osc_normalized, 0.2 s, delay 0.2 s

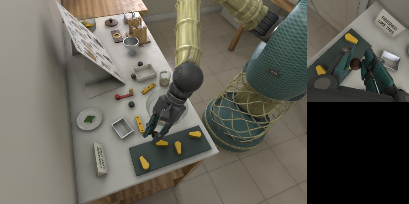R 932 -99 946, 57 7 -82, 13 -99 1, 25. Base. Camera 1090 71 1483, -38 -43 -82, -78 63 3

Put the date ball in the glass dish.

[-0.281, -0.152, -0.001, 0.000, 0.000, 0.000, 0.58, 0.000, 0.000, 0.000]
